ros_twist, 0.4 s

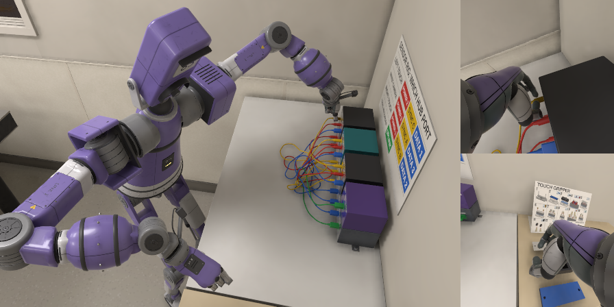R 447 -179 193, 2 34 -94, 100 6 5, 12, tips 17 28 107, 17 66 108, 7 43 74, -10 40 66. L 312 687 114, 27 4 -96, 61 -78 14, 3, tips 15 -34 106, 19 -58 108, 7 -45 63, -10 -43 56. Base. Camera 780 -465 1041, -50 52 -69, 74 67 -3

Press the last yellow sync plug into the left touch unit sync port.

right_twist: {linear: {x: 0.000, y: 0.000, z: 0.000}, angular: {x: 0.00, y: 0.00, z: 0.00}}
right_gripper: {position: 0.012}
right_thumb: {thumb_x: 0.000, thumb_y: 0.000, thumb_z: 0.000}
right_index: {index_x: 0.000, index_y: 0.000, index_z: 0.000}
right_middle: {middle_x: 0.000, middle_y: 0.000, middle_z: 0.000}
right_ring: {ring_x: 0.000, ring_y: 0.000, ring_z: 0.000}
left_twist: {linear: {x: -0.070, y: -0.039, z: 0.089}, angular: {x: 0.19, y: 0.04, z: 0.01}}
left_gripper: {position: 0.008}
left_thumb: {thumb_x: 0.003, thumb_y: 0.008, thumb_z: 0.000}
left_index: {index_x: -0.003, index_y: -0.011, index_z: 0.000}
left_middle: {middle_x: -0.002, middle_y: 0.000, middle_z: 0.019}
left_ring: {ring_x: 0.000, ring_y: 0.002, ring_z: 0.016}
cmd_vel: {linear: {x: 0.000, y: 0.000}, angular: {z: 0.000}}
